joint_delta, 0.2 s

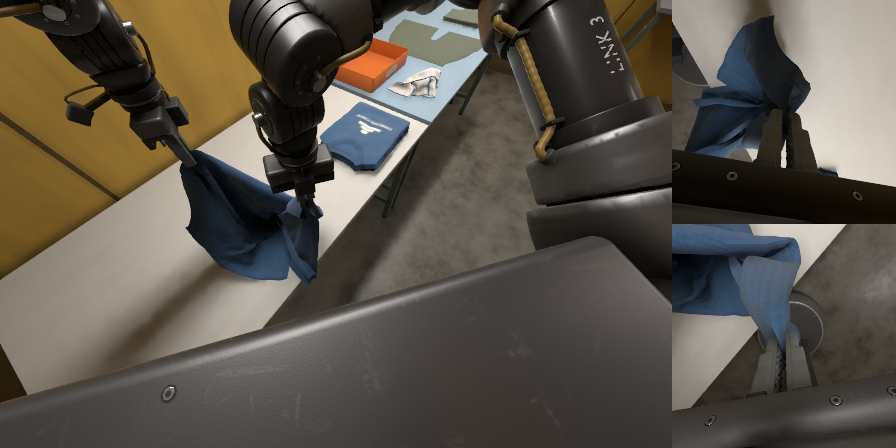R joints 115 5 -101 118 -71 18 22, 396 -29 1110, 0 0 -100, 4 -100 0, 6. L joints 124 22 -119 99 -70 28 82, 535 189 1156, 0 0 -100, 99 12 0, 7. Torso joints 813. Base. Head -15 60. Camera 114 -18 1492, 48 -13 -87, -26 -97 0

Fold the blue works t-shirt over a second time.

R551531488519525540417501 L523513504513487517497501 B500500500
